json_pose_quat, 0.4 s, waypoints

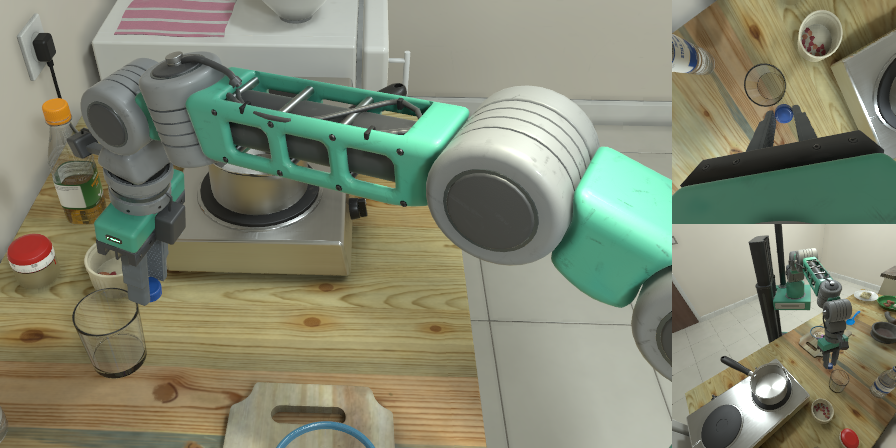R 262 -644 139, 5 -15 -99, -88 -48 3, 31. Camera 509 -37 771, -51 -55 -66, -74 68 0
{"arm": {"position": [0.262, -0.644, 0.139], "rotation": [0.050, 0.858, -0.508, 0.058], "gripper": 0.031}}

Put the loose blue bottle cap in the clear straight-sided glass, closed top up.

{"arm": {"position": [0.309, -0.684, 0.126], "rotation": [0.064, 0.856, -0.507, 0.077], "gripper": 0.028}}
